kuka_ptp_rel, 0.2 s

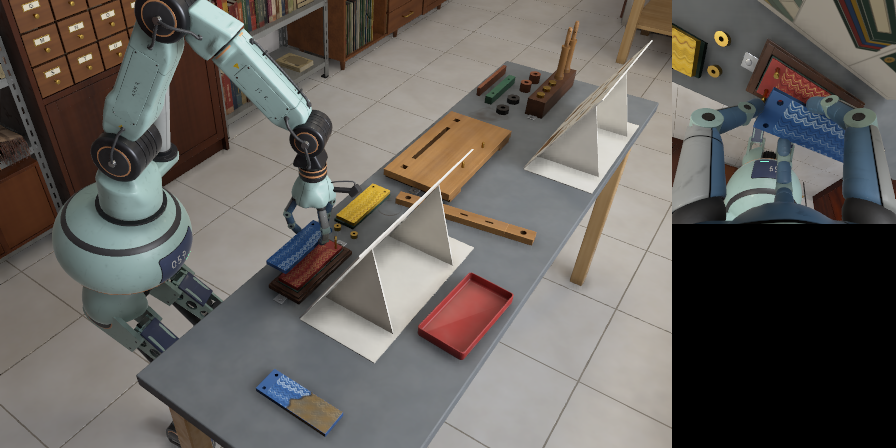R joints -5 11 116 -1 42 112, 395 37 91, 0 0 -100, -28 -96 0, 57, tips 0 -34 146, 32 19 146, -34 19 147. Torso joints 195. Base. Camera 813 -952 1004, -27 72 -64, 94 34 -1

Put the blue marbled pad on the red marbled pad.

PTP_REL {A1 -0.81, A2 2.26, A3 -2.91, A4 -0.14, A5 0.74, A6 1.43}
GRIP(42.7)
